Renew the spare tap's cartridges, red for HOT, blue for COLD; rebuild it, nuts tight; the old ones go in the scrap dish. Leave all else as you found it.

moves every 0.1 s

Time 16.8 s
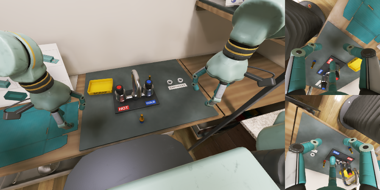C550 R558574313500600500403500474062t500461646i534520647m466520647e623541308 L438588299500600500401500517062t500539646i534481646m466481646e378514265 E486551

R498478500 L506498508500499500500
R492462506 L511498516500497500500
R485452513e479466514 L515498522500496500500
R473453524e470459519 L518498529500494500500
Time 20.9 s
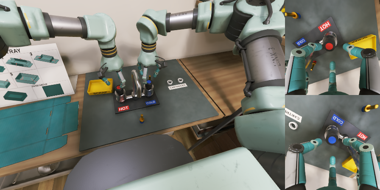C550 R508597360500600500404500474062t500461646i534520647m466520647e572524333 L470596350500600500403500474062t500539646i534481646m466481646e421520301 E486551

R499498499
hold
R501501497i499499500m501499500 L501502497i499500500m501500500
R504507494t500508498i489493497m511493497 L503507494t500491498i489506497m511506497
R506514492t500503500i497498500m503498500 L505515492t500497500i498501500m502501500
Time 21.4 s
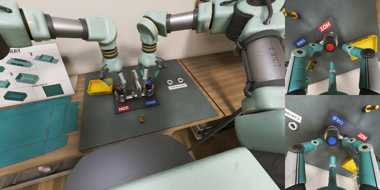C550 R509597360500600500404500473057t500462646i531518646m469518646e572524333 L470597349500600500403500474057t500537646i532482646m468482646e421520301 E486551

R506520492t500508499i490495498m510495498 L505520493t500492499i490505498m510505498
R504522494t500517495i480489492m520489492 L504523495t500483495i479512492m521512492
R502522496t500499501i503502501m497502501 L501521497t500501501i502499501m498499501e503513505
R500516498 L500516498i509495503
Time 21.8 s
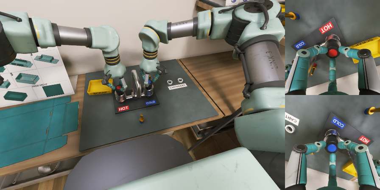C550 R510604358500600500404500473039t500470645i522513644m477513644e574528335 L472604348500600500403500474037t500529645i522487643m478488644e421524303 E486551

R500514499t500490503i513507504m487507504 Lt500510503i512492505m487492505
Rt500496501i506503502m494503502 Lt500504501
Rt500499500i502501500m498501500 Li502499500m498498500
Rt500501500i499500500m501500500 Li499500500m501500500
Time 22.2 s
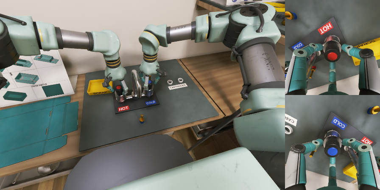C550 R510607358500600500404500473056t500464647i531518647m469518647e574530334 L472607347500600500403500474056t500536647i531482647m469482647e422525303 E486551

hold
hold
Li500501500
Rt500505500i496497500m504497500 Lt500494500i495503500m505503500
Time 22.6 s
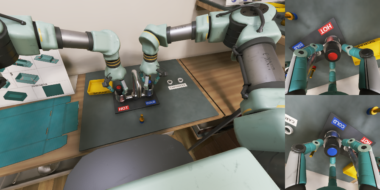C550 R510607358500600500404500473054t500465647i530518647m470518647e574530335 L472607348500600500403500474054t500536647i530482647m470482647e421525303 E486551

hold
Rt500505500i496497500m505497500 Lt500494500i495503500m505503500
Rt500505500i495497500m505497500 Lt500494500i495503500m505503500
Rt500505500i495497500m505497500 Lt500495500i495503500m505503500
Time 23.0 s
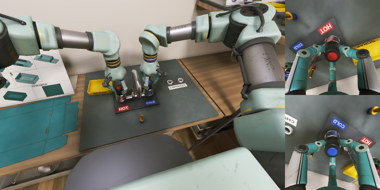C550 R510607358500600500404500473041t500472647i525514647m476514647e574530335 L472607348500600500403500474039t500527647i524486647m476486647e421525303 E486551

Rt500505500i495497500m505497500 Lt500494500i495503500m505503500
Rt500501500i498499500m505497500 Lt500500499i499501500m505503500
Rt500504498i496497498m504498498 Lt500493497i492505496m508505496
Rt500510496i488493494m511493494 Lt500487495i484510492m515509492
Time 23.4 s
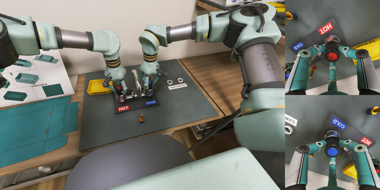C550 R510607358500600500404500473037t500474647i523513647m478513647e574530335 L472607348500600500403500474035t500526647i523487647m479488647e421525303 E486551

Rt500516493i480489490m518490490 Li483510492
R500493498t500517493i479488489m520489489 L499495498t500487495i484509493
R499484498i480488490m520489490 L499486498
R500475499 L499476498
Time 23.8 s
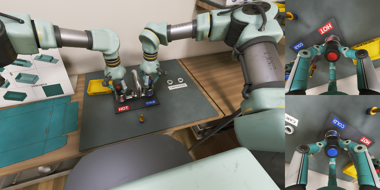C550 R510604358500600500404500473034t500475646i522513646m479512646e574529334 L471605347500600500403500474034t500525646i522486647m479488646e421524303 E486551

R501470502 L498468496i485510493
R506476510 L494470492
R513488522 L487480485
R520504534 L480498477
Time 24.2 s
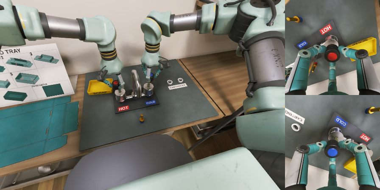C550 R513598363500600500404500474034t500475646i522513646m479512646e575525333 L469597345500600500403500474034t500525646i523487647m479488646e419518300 E486551

R525518544 L473515470
R528529549 L469529466
R528535549 L468538464
R528539548 L470544465
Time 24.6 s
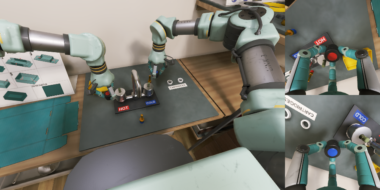C550 R522608379500600499404500474034t500475646i522513646m479512646e575532335 L459606334500600500403500474034t500525646i523487647m479488646e408520295 E486551

R527542545 L472548467
R525545542 L476550471
R522547536i481487490m520490490 L481551476
R516544527 L487546483i485511493m514507494
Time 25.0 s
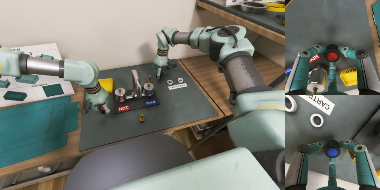C550 R529621393500600499404500473034t500475646i522513646m479512646e570544338 L452621326500600500403500474034t500525646i523487647m479488646e398531293 E486551

R510537516 L492537490
R504525506 L497523495
L499511498
R500503498
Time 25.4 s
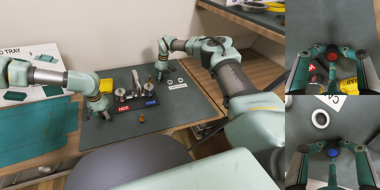C550 R532632397500600499404500473034t500475646i522513646m479512646e566552338 L451632323500600500403500474034t500525646i523487647m479488646e397538293 E486551

R500499498
hold
L500499499
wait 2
R501498497
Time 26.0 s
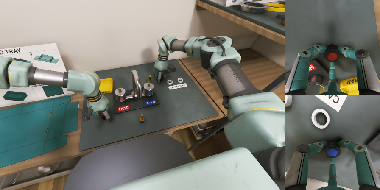C550 R532632397500600500404500473034t500475646i522513646m479512646e566552339 L451632324500600500403500474034t500525646i523487647m479488646e397538294 E486551

L501498499
hold
hold
L500499499
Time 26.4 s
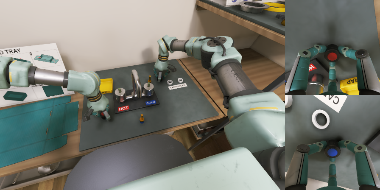C550 R532632397500600500404500473034t500475646i522513646m479512646e567552338 L451632324500600500403500474034t500525646i523487647m479488646e397538294 E486551

hold
hold
Rt500508497i490493496m510494496 Lt500494498i492506497m507504498
Rt500501500i499500500m501500500 Lt500499500i499500500m501500500
Rt500499500i501501500m499501500 Lt500502500i501499500m499499500
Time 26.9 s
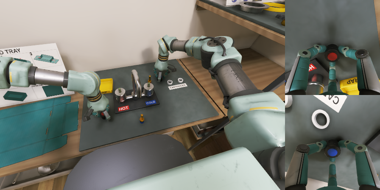C550 R532632397500600500404500473036t500474647i523513647m478513646e567552338 L451632324500600500403500474036t500526647i524486647m478487647e397538294 E486551

Rt500497500i502501500m498501500 Lt500503500i502499500m498499500
Rt500496500i503501500m497501500 Lt500504499i503499499m497498499
Rt500492500i507503500m493504500 Lt500507500i507497500m493496500
Rt500488500i511506500m488507500 Lt500512500i511494500m488493500
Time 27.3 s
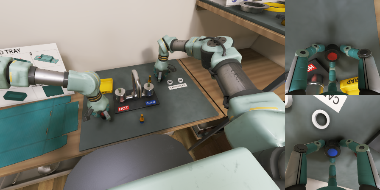C550 R532632397500600500404500473048t500467647i528516647m473515646e567552338 L451632324500600500403500474048t500533647i528484647m474484647e397538294 E486551

Rm490506500 Li509495500
hold
hold
Ri501501500
Lm499500500
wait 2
R500493498 L500494499
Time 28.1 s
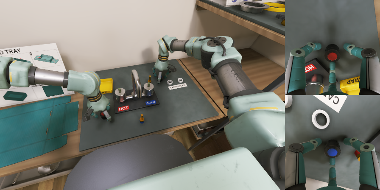C550 R532632397500600500404500473066t500459646i535520647m465520647e567552338 L451632324500600500403500474066t500541647i536480647m465480647e397538294 E486551

R500485498 L500487499
R499473496 L500476499
R498463493 L500465499
R493455485 L503454501
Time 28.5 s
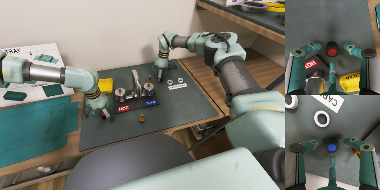C550 R532625396500600500404500473066t500459646i535520647m465520647e568547338 L451626324500600500403500474066t500541647i536480647m465480647e397534293 E486551

R487451474 L507447505
R480451463 L513446512
R476453456 L519448520
R473458451e507466492 L526455527
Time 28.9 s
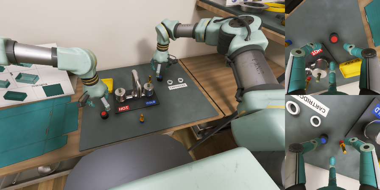C550 R526609387500600500404500473066t500459646i535520647m465520647e574535336 L454609328500600500403500474066t500541647i536480647m465480647e400522292 E486551

R472462449 L532463534
R471468447 L535474537
R470474445 L536486539
R473486449 L532498534e542509522
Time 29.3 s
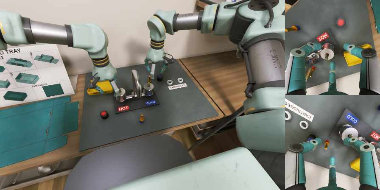C550 R517598369500600501404500474066t500459646i535520647m465520647e576525333 L465599340500600500403500474066t500541647i536480647m465480647e413518297 E486551

R478501458 L524509526
R484515471 L515518515
R491527484 L506525506
R495533493 L501529501
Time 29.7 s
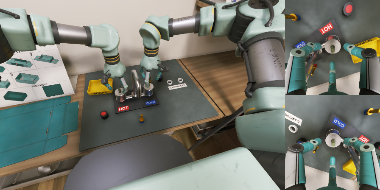C550 R510602358500600500404500473066t500459646i535520647m465520647e574526334 L472604347500600499403499474066t500541647i536480647m465480647e422523303 E486551

R499535497 L499531499
R500533498 L500529499
R500529498 L500525498
R500521498 L500517498
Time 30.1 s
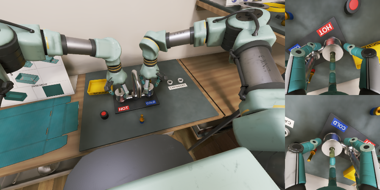C550 R510612358500600500404500473066t500459646i535520647m465520647e574533335 L472613348500600500403500474066t500541647i536480647m465480647e422530304 E486551

L499509498
R499503499
hold
hold
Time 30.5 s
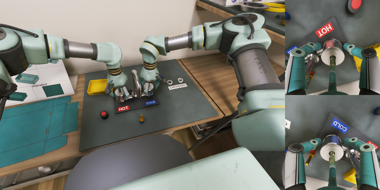C550 R510617358500600500404500473066t500459646i535520647m465520647e574536336 L472617347500600500403500474066t500541647i536480647m465480647e422531305 E486551

hold
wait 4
Rt500505500i496498500m504498500 Lt500495500i495502500m505503500
hold
Rt500505500i496497500m504498500 Lt500495500i495502500
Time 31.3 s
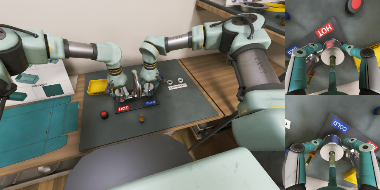C550 R510617358500600500404500473059t500464646i532519647m468519647e574536336 L472617347500600500403500474057t500537647i532481647m468482647e422531305 E486551

Rt500505500i496497500m504498500 Lt500495500i495503500m505503500
Rt500505500i496497500m504498500 Lt500495500i495503500m505503500
Rt500499500i495498500m501499500 Lt500499500i499501500m505503500
Rt500501500i499500500 Lt500495499i494504498m506503498
Rt500509497i490494496m511493496 Lt500486495i483510493m516509493
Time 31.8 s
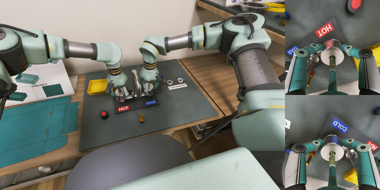C550 R510617358500600500404500473054t500465647i529517647m469518647e574536336 L472617347500600500403500474052t500535647i530483647m471483647e422531305 E486551

Rt500519494i480489492m522488492 Lt500478491i473515487m525515487
Rt500524491i473484487m529484487 Lt500477491i472516486m526515487
R500493499i474485487m527484487 L499493498
R499484499m526483487 L499484498t500479492
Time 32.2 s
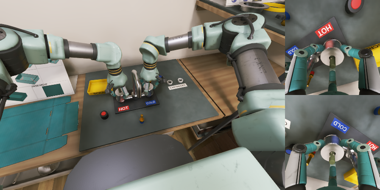C550 R510616358500600500404500473049t500468646i528515646m472518646e574535336 L472617347500600500403500474049t500532646i528483646m473484646e422531305 E486551

R499471499 L499471498i473517487
R499459498 L500459498
R499451498 L500451498
R499447498500501500500 L500448498
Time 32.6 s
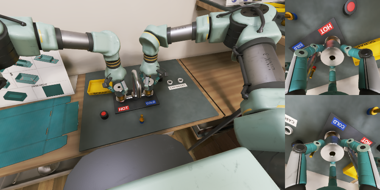C550 R510605358500600500404500473049t500468646i528515646m471518646e575529334 L472605347500600500403500474049t500532646i528483646m473484646e421524303 E486551

R501452494 L499455493
R503461488 L499467484e498476490
R506480478 L500487471500505500500
R509501466 L501507458500515500500
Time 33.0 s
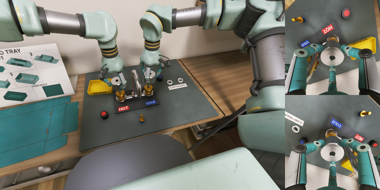C550 R511592355500600500403500474049t500468646i528515646m471518646e577521331 L472593343500600500403500475049t500532646i528483646m473484646e420515299 E486551

R511522458 L501524451500530500500
R512537454e516519501 L501536450499544500500
R512547456e512525503 L501543454499554500500
R512553459m525482487e509530505 L501547459499558500500
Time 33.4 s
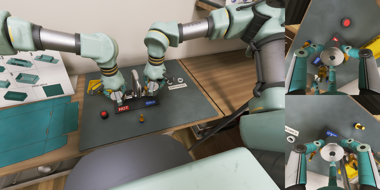C550 R515602341500600500403500474049t500468646i528515646m471518646e582526331 L472604328500600500402500518049t500532646i528483646m473484646e413522299 E486551

R511557463e504536507 L501551466500558500500
R508558469500501500500e501537508 L501554472500554499500
R506552476 L500551480500544500500
R503542486 L500542488500529500500
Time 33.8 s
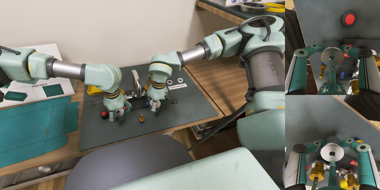C550 R519622331500600500403500475049t500468646i527516646m471517646e584538334 L473622318500600500432500573049t500532646i528483646m473484646e409540301 E486551

R501527493 L500527494500515500500
L500513497
hold
Li474518487
